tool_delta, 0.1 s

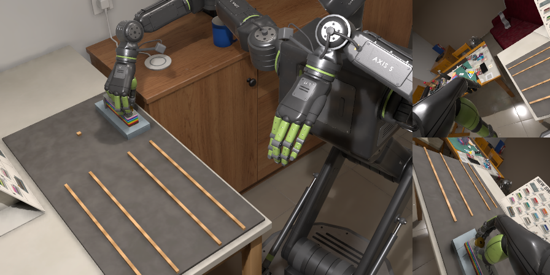R -286 1020 1326, 1 100 2, -34 2 -94, 16, tips 15 31 124, 24 61 125, 7 63 125, -10 41 57, -21 41 52. L 127 755 857, 0 100 0, 67 0 74, 96, tips 15 12 123, 21 -106 124, 4 -106 125, -13 -107 122, -28 -104 102. Base. Camera 1945, -4 65 76, 100 6 0

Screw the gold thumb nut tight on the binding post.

R500500500500500540485t502515496i498493498m499492497r500501499l500501499 L500500500 B500500500
